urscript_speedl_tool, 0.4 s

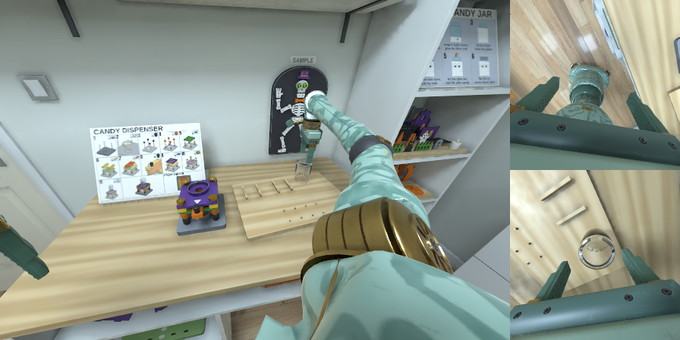R 219 331 657, -1 100 0, -3 0 100, 84. L -280 194 54, 0 100 0, 51 0 86, 110. Base. Head -60 32. Camera 479, 0 53 85, 100 0 0

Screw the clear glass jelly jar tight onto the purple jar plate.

speedl(in_tool([0.000, 0.003, 0.014, 0.00, -0.01, -0.01]), a=5) # right
rq_move(60) # right
speedl(in_tool([0.000, 0.000, 0.000, 0.00, 0.00, 0.00]), a=5) # left
rq_move(0) # left
set_base([0.000, 0.000, 0.000])
set_head([0.00, 0.00])
